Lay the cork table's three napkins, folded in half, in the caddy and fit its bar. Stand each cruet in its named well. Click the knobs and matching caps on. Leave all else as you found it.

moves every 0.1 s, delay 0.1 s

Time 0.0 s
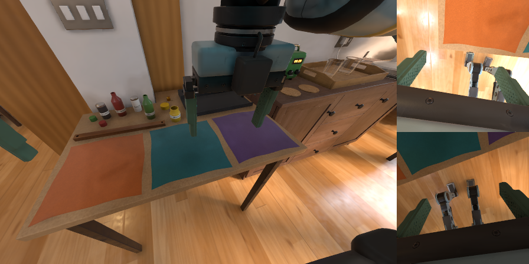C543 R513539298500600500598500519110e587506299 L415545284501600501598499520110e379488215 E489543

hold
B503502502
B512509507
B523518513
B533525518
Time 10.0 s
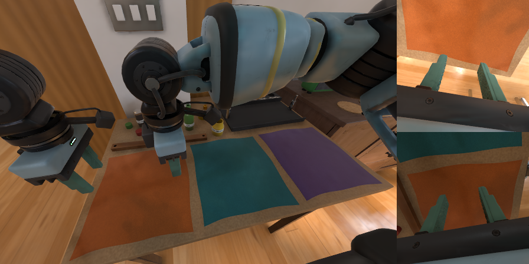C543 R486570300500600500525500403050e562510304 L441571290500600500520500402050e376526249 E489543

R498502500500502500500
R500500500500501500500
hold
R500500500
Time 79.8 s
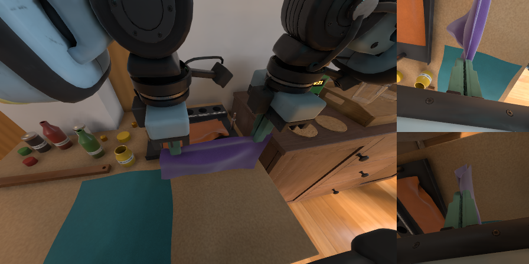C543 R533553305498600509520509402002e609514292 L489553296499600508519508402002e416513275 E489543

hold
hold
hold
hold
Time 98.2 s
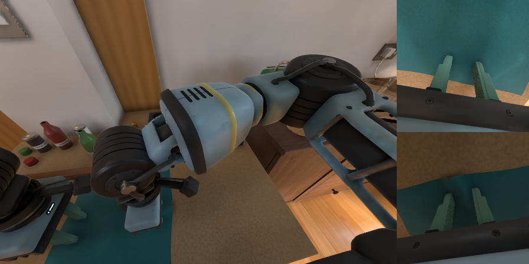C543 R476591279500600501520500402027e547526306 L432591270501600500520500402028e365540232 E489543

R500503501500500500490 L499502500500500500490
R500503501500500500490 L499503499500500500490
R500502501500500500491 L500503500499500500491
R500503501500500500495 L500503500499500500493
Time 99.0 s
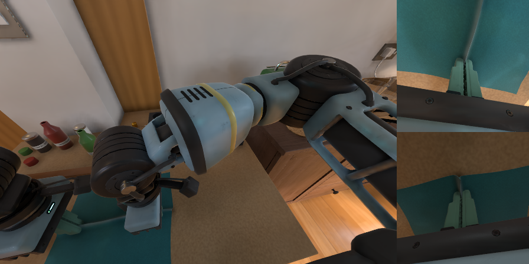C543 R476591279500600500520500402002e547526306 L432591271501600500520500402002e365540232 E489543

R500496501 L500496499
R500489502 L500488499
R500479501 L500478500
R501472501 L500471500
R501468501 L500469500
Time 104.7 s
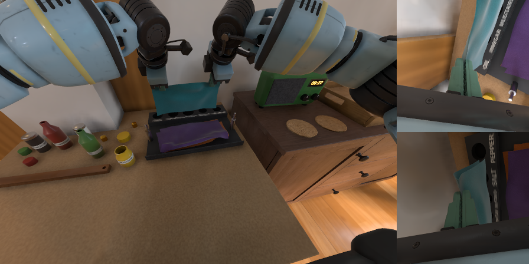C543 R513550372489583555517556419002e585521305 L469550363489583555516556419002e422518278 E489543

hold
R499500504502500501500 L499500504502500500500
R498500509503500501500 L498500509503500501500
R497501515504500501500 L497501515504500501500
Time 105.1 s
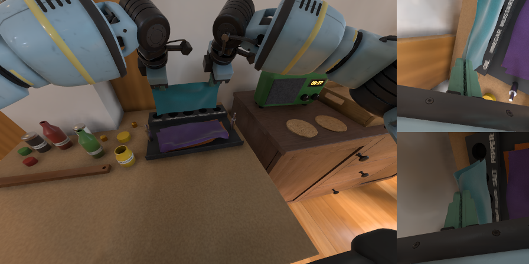C543 R513550373489582556516557419002e585521305 L469550364489582556516557419002e422518279 E489543

R496502519506499501500 L497501519506500501500e505500501
R496503520507500501500 L496502520507500501500
R496503519507500502500 L496502520507500501500
R496504519506500502500 L496505519506500501500
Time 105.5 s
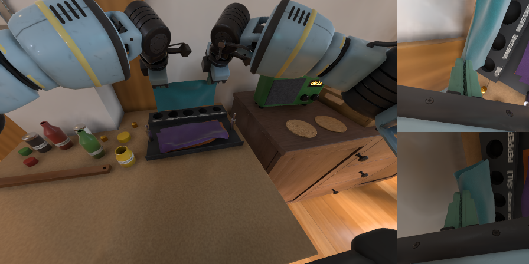C543 R512551380488578562516563424002e582523306 L468551372488578562516563424002e425519279 E489543

R496505519506500501500 L496506519506500502500
R496508516505500501500 L497509516505500501500
R497511512504500501500 L498511512504500501500
R499513506 L499512507
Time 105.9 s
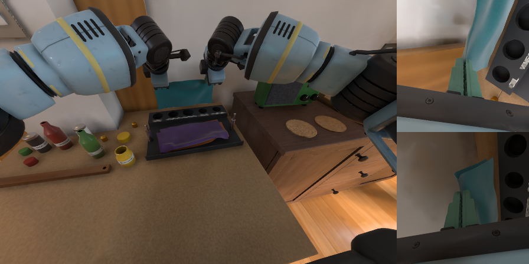C543 R510554388486572568514569429002e580526307 L466554379486572568514569429002e427523281 E489543

R500513501501500500500 L501512501501500500500
R501510499 L500510499
R501507499 L500507499
hold
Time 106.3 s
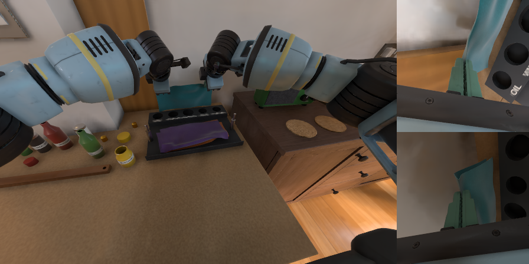C543 R510559390486570570514571431002e580528307 L466559381486571569514571431002e427525281 E489543

L500501500
hold
hold
R500501496 L500501496
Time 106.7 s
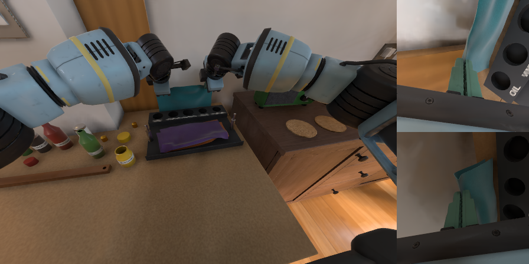C543 R510560390486570570514571431002e580529307 L466560381486571569514571431002e427526282 E489543

R501502492 L501503492
R503504488499500500500 L502504487
R503505484 L503505484499500500500
R504506483498500500500e511497497 L503506483498500500500e490496497
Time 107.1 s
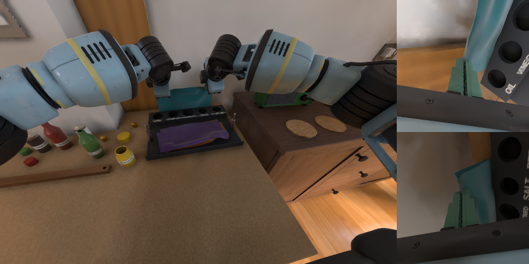C543 R510561386486571569514571431002e583529307 L466561378486571569514571431002e424526281 E489543

R504507483497500499500 L504506483497500499500
R504506483497500499500 L504506482496500499500
R503507482496500499500 L503506482496500499500
R503507482495500499500 L503507482495500499500
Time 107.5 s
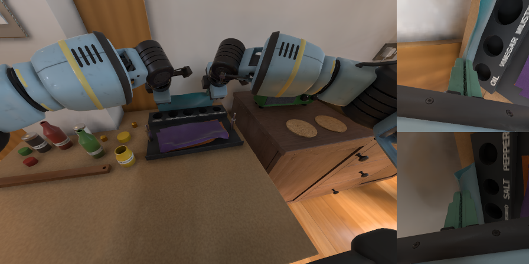C543 R512563379487573567515568428002e587528306 L468563370487573567515568428002e420525280 E489543

R504507482495500499500 L503508483495500499500
R504507483495500499500 L504507483495500499500
R504507483496500499500 L504507482496500499500
R504507482496500499500 L504507482496500499500
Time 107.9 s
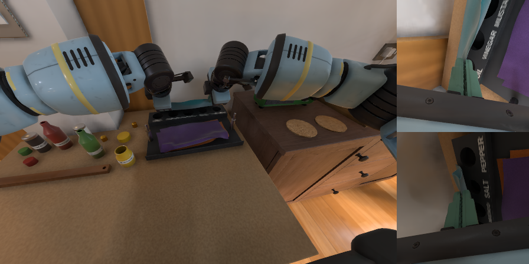C543 R513566371488578562515563424002e590528305 L469566362488578561516563424002e417525279 E489543

R503507482496500499500 L503507483496500500500e496497498
R503507483496500499500 L503507483496500500500
R504507483496500499500 L503507482496500499500
R504507483496500499500 L504507483496500499500
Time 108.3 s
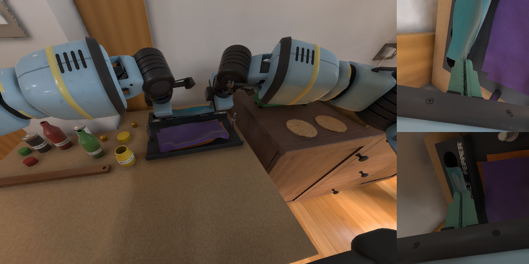C543 R515569363489581557516558420002e593529304 L471569355489581557516558420002e415525278 E489543

R503507483497500499500 L503507483497500499500
R503508483497500500500 L503508483497500500500
R504508483497500500500 L503508483497500500500
R504509484497500499500e505500498 L504509483496500499500
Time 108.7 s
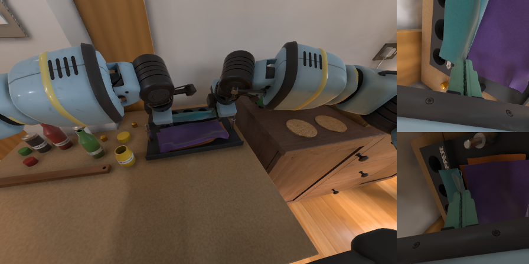C543 R516572356489584553517554418002e596530303 L472572347490584553517554418002e412526277 E489543

R503509484497500499500e505500498 L503509484497500499500
R503509484e505501498 L503509485498500500500
R503509484498500500500e506503498 L503509484
R503509484e505502498 L503509484499500500500
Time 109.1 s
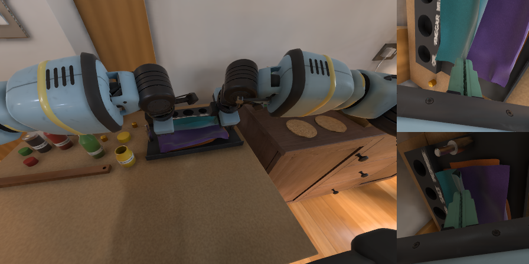C543 R518576349490586550517551416002e598530302 L474576340490586550517551416002e411527277 E489543

R503509484 L503509485
R503508486 L503508487
R503507489 L502507489
R502505492 L502505492
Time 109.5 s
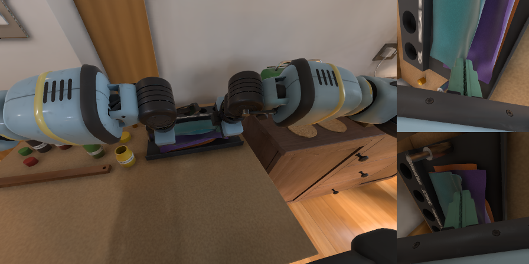C543 R519580342490586549517550415002e601532301 L475580334490587549517550415002e410528277 E489543

R501503494 L501503494
hold
hold
L500501500
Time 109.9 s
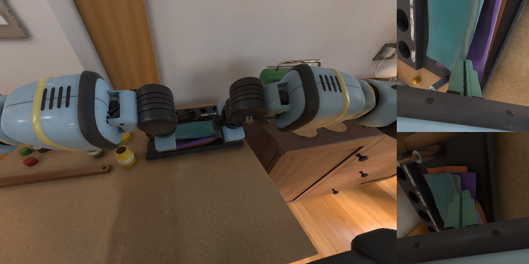C543 R520581340490586549517550415002e601532301 L476581331490587549517550415002e409529276 E489543

hold
L500500500
Le499496499
R500501500
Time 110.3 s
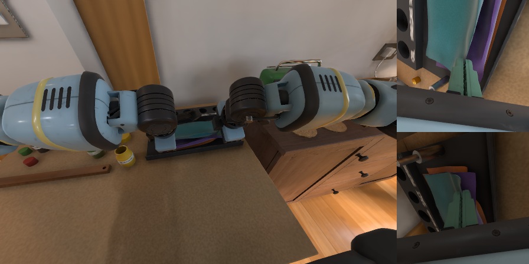C543 R520581340490586549517550415002e601532301 L476582331490587549517550415002e409529276 E489543

hold
R500500499500500500518 L500500499500500500518
R501500497 L501501497
R501501497 L501501497
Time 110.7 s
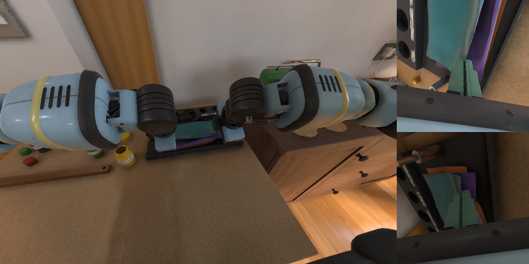C543 R520581340490586549517550415004e601532301 L476581331490587549517550415008e409528276 E489543

hold
hold
R500500500
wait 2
R500495497 L500496497
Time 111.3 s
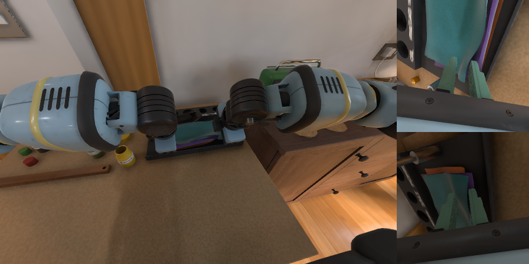C543 R520582339490586549517550415020e602533301 L476582330490587549517550415020e409528276 E489543

R501490494 L501490494
R502485491 L502484491
R503482488 L502482488
R502481485499500499500 L502482485499500500500
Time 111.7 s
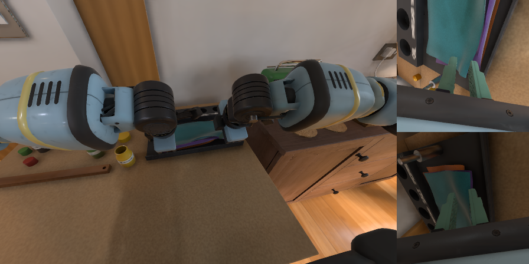C543 R520578337490586549517550415020e603531300 L476578328490587549517550415020e409526276 E489543

R501482483497500499500 L501482483497500500500
R500484482495500499500 L501483482495500499500
R501485481494500499500 L500485481494500499500
R500487482494500499500e497488499 L500487482494500499500e496490495
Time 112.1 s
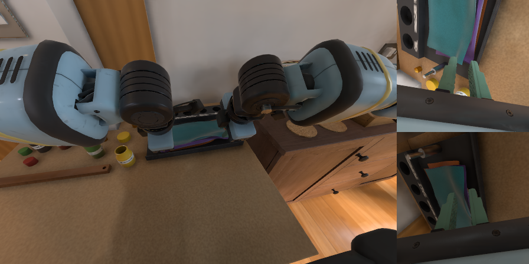C543 R521570329491588546518547413020e603527300 L477570321491588546518547413020e408522274 E489543

R499490484494500499500 L499490484494500499500
R499493488495500499500 L499493488495500499500
R500496493497500499500 L499496493497500499500
R500498497498500499500 L500498496498500500500
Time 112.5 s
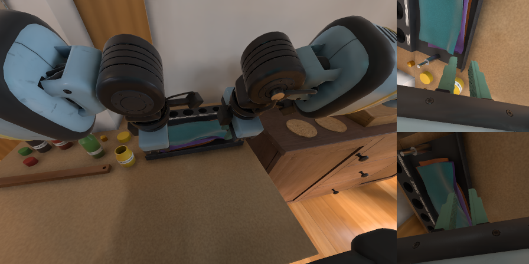C543 R521565323492592538518539410020e602523299 L477565314493592538518539410020e406519273 E489543

hold
hold
hold
R508500497499500500500 L494499493499499499530
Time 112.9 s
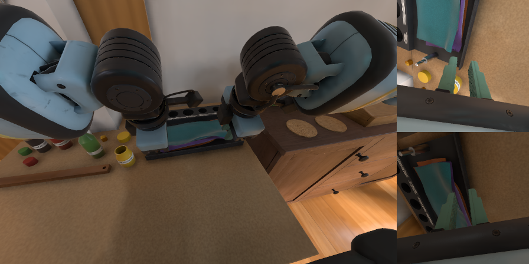C543 R521565322493593537519538409020e601522299 L477565313493593537518538409020e406519273 E489543

R517500493497500500500 L486498485498497499500
R528500489495500499500 L478496476496496499500
R534500486494500498500 L473495471495496498500
R536499486494500499500 L469495468495495498500e469498478
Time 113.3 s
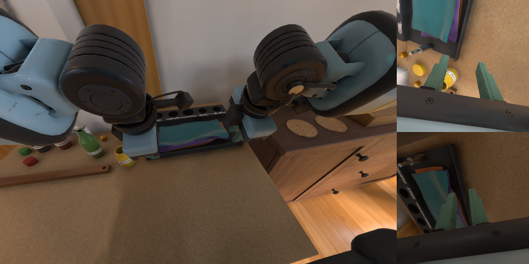C543 R528565319493594533519534408020e608523296 L471564307493594534522534409050e401519270 E489543

R535499486494500499500 L468496468494495498500e470498476
R535500487494500498500 L467496469494495498500
R533500488494500498500 L466497470494495498500
R529499488495500499500 L465498471495495498500
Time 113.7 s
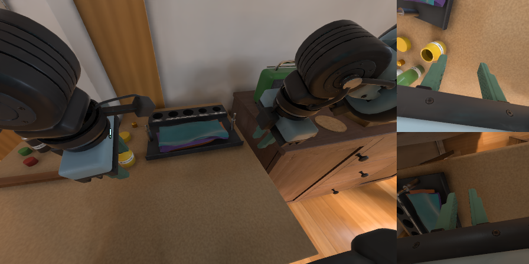C543 R543565313495597525519525405020e621526287 L458562293494596526529527408050e387519259 E489543

R527499489495500499500e519503480 L464499473495496499500
R526500490495500499500e516503481 L463500474495496499500
R524500491495500498500e516502482 L463500475495496499500
R523500491496500499500e514504482 L463500475496496499500
